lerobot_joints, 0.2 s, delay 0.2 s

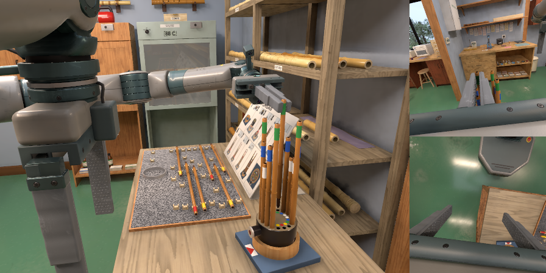R joints 112 50 -88 123 -68 97 -105, 469 -231 278, 0 0 -100, 0 100 0, 128. L joints 88 26 -78 47 -23 67 -78, 823 59 354, 9 -98 -18, -100 -9 0, 9. Torso joints 617. Base. Camera 567 -526 489, 13 94 -31, 99 -14 -3
{"right_j1.pos": 111.6, "right_j2.pos": 49.6, "right_j3.pos": -88.3, "right_j4.pos": 123.5, "right_j5.pos": -68.2, "right_j6.pos": 97.2, "right_j7.pos": -104.5, "right_grip.pos": 100, "left_j1.pos": 88.4, "left_j2.pos": 25.7, "left_j3.pos": -78.1, "left_j4.pos": 46.5, "left_j5.pos": -22.9, "left_j6.pos": 66.9, "left_j7.pos": -78.2, "left_grip.pos": 7, "t1.pos": 616.5, "forward.pos": 0.0, "left.pos": 0.0, "turn_left.pos": 0.0}

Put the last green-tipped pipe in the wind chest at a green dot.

{"right_j1.pos": 111.6, "right_j2.pos": 49.6, "right_j3.pos": -88.3, "right_j4.pos": 123.5, "right_j5.pos": -68.2, "right_j6.pos": 97.2, "right_j7.pos": -104.5, "right_grip.pos": 100, "left_j1.pos": 86.7, "left_j2.pos": 25.9, "left_j3.pos": -77.8, "left_j4.pos": 47.0, "left_j5.pos": -23.1, "left_j6.pos": 66.3, "left_j7.pos": -79.5, "left_grip.pos": 0, "t1.pos": 616.5, "forward.pos": 0.0, "left.pos": -0.1, "turn_left.pos": 0.0}
